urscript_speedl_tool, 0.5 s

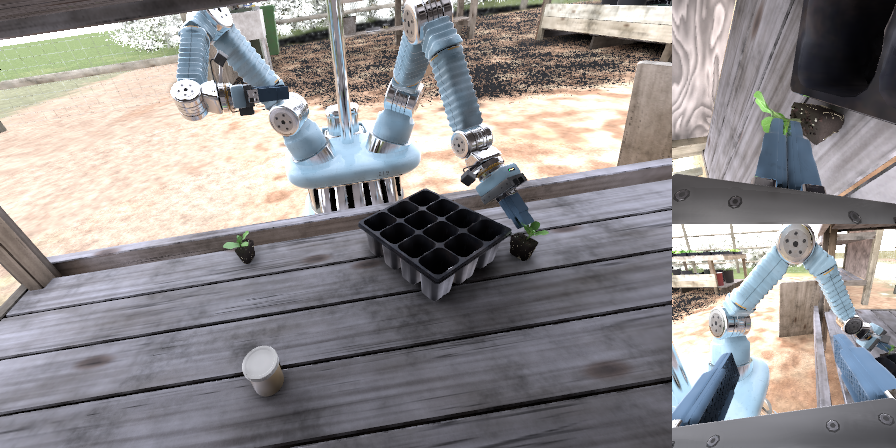R -162 188 854, 96 8 25, 26 -15 -95, 94. L 365 457 571, 33 58 -75, -29 81 50, 5. Camera 931, -7 59 81, 99 12 0

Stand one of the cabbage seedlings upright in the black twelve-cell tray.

speedl(in_tool([0.000, 0.001, 0.000, 0.00, 0.00, 0.00]), a=5) # right
rq_move(0) # right
speedl(in_tool([0.005, -0.067, -0.048, -0.01, 0.04, 0.03]), a=5) # left
rq_move(240) # left
